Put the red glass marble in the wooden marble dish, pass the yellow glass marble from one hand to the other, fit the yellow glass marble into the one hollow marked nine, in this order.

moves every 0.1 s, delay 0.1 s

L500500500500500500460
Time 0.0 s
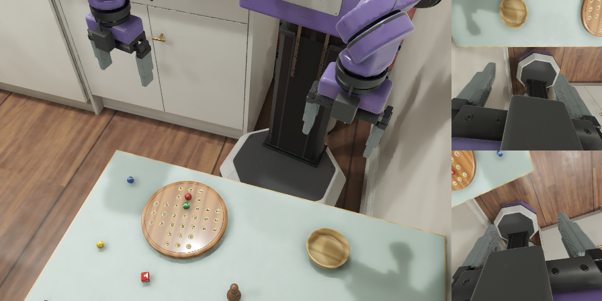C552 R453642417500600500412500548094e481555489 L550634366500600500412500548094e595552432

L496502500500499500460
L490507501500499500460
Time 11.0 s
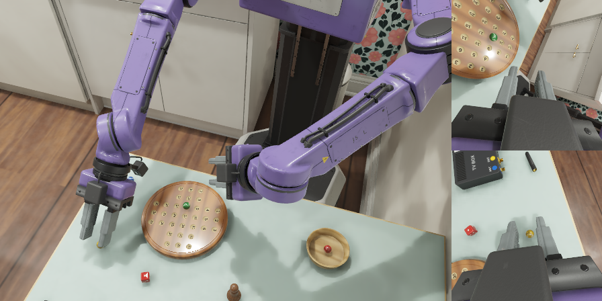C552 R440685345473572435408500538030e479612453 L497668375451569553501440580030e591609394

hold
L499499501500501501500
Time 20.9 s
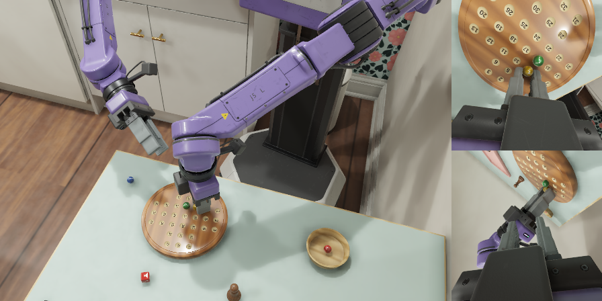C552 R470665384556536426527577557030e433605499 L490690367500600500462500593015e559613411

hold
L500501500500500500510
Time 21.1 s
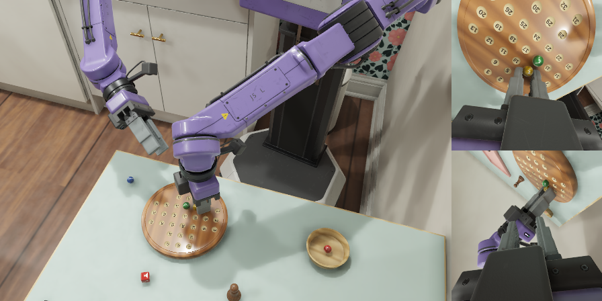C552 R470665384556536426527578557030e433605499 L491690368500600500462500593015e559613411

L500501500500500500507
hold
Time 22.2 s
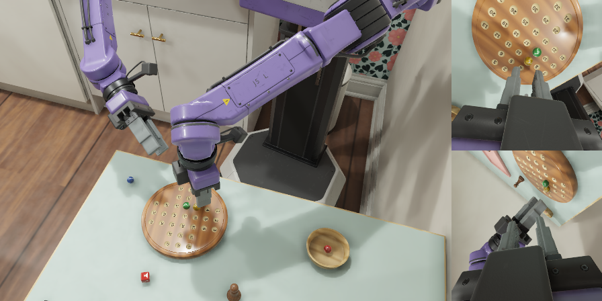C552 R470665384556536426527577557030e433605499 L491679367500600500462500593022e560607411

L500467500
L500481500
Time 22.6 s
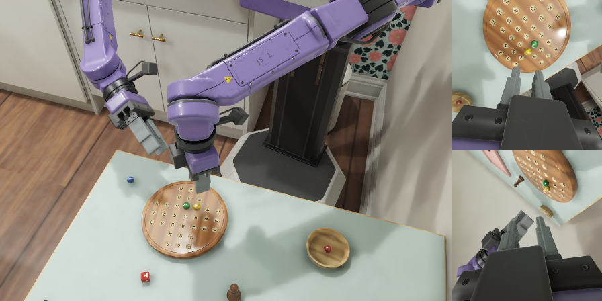C552 R470665384556536426527578557030e433605499 L491669368500600500462500593022e561600411

hold
hold
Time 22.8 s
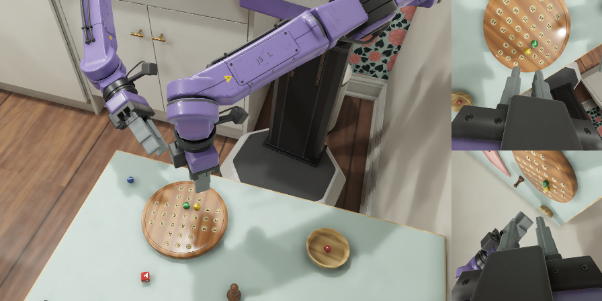C552 R470665384556536426527577557030e433605499 L490668368500600500462500593022e561600411

hold
hold
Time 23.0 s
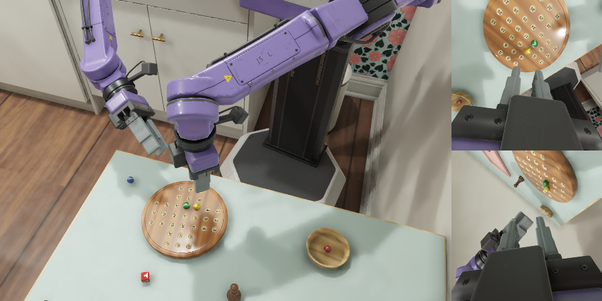C552 R470665384556536426527577557030e433605499 L490668368500600500462500593022e561600412

hold
hold
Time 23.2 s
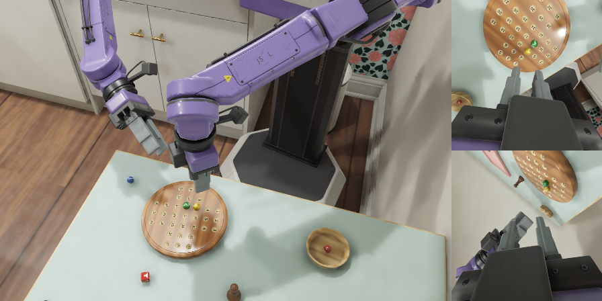C552 R470665384556536426527577557030e433605499 L490668368500600500462500593022e561600412

hold
hold
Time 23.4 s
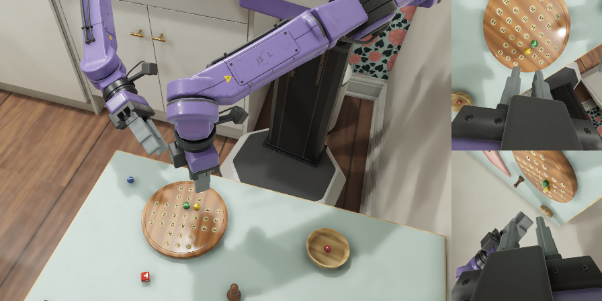C552 R470665384556536426527577557030e433605499 L490668368500600500462500593022e561600412

done
